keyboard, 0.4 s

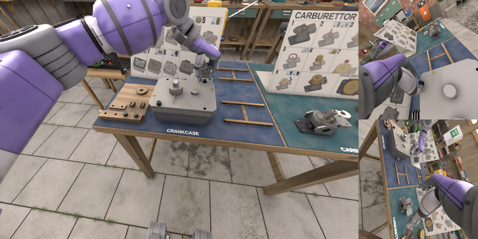R 413 112 110, 35 91 23, -54 0 84, 96, tips 15 -12 123, 21 106 124, 4 106 125, -13 107 122. L 97 248 403, 5 100 0, -98 5 -17, 11, tips 15 -29 124, 14 -66 127, 7 -43 74, -10 -40 66. Base. Camera 354, 0 77 63, 100 0 0

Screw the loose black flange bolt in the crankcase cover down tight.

L> a1 r1 q13
